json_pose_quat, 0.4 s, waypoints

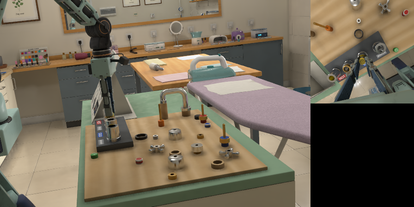R 412 97 121, 0 0 -100, -31 -95 0, 22. Base. Camera 365 -1171 436, 16 96 -24, 98 -19 -10
{"arm": {"position": [0.412, 0.097, 0.121], "rotation": [0.001, -0.987, 0.159, -0.002], "gripper": 0.022}, "base": [0.000, 0.000, 0.000]}

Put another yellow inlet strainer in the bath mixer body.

{"arm": {"position": [0.410, 0.095, 0.106], "rotation": [-0.001, -0.987, 0.159, -0.001], "gripper": 0.014}}
